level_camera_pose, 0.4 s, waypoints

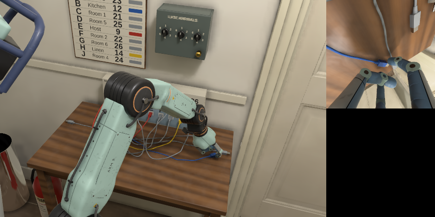R 244 819 873, 42 89 16, 83 -46 32, 36, tips 0 25 111, 23 13 146, -23 13 147. Base. Camera 843, 3 57 82, 100 -6 0
R561705468542589516583454532036t500500500i500500500m500500500 B500500500

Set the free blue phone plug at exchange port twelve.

R561708468541589518582455534036i500499500m499501498 B499500500
